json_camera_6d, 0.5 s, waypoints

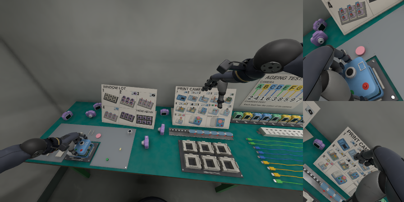R 262 -20 439, 0 76 65, -11 -64 76, 96, tips 15 -12 123, 21 106 124, 4 106 125, -13 107 122, -28 104 102. L -409 263 589, 12 77 63, -8 64 -76, 51, tips 15 -3 125, 15 -92 126, 7 -45 63, -10 -42 56, -22 -42 51. Base. Camera 657, 0 -76 -65
{"right": {"position": [0.262, -0.020, 0.439], "rotation": [-0.994, 0.072, -0.084, -0.110, -0.645, 0.756], "gripper": 0.096, "thumb": [0.015, -0.012, 0.123], "index": [0.021, 0.106, 0.124], "middle": [0.004, 0.106, 0.125], "ring": [-0.013, 0.107, 0.122], "little": [-0.028, 0.104, 0.102]}, "left": {"position": [-0.409, 0.263, 0.589], "rotation": [0.989, -0.038, -0.140, -0.083, 0.643, -0.761], "gripper": 0.051, "thumb": [0.015, -0.003, 0.125], "index": [0.015, -0.092, 0.126], "middle": [0.007, -0.045, 0.063], "ring": [-0.010, -0.042, 0.056], "little": [-0.022, -0.042, 0.051]}, "base": [0.000, 0.000, 0.000]}

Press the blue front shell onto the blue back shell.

{"right": {"position": [0.261, -0.020, 0.440], "rotation": [-0.994, 0.072, -0.084, -0.110, -0.644, 0.757], "gripper": 0.096, "thumb": [0.015, -0.012, 0.123], "index": [0.021, 0.106, 0.124], "middle": [0.004, 0.106, 0.125], "ring": [-0.013, 0.107, 0.122], "little": [-0.028, 0.104, 0.102]}, "left": {"position": [-0.409, 0.278, 0.605], "rotation": [0.990, -0.050, -0.130, -0.067, 0.649, -0.758], "gripper": 0.036, "thumb": [0.018, -0.043, 0.120], "index": [0.018, -0.050, 0.120], "middle": [0.007, -0.045, 0.063], "ring": [-0.010, -0.042, 0.057], "little": [-0.021, -0.042, 0.051]}, "base": [0.000, 0.000, 0.000]}
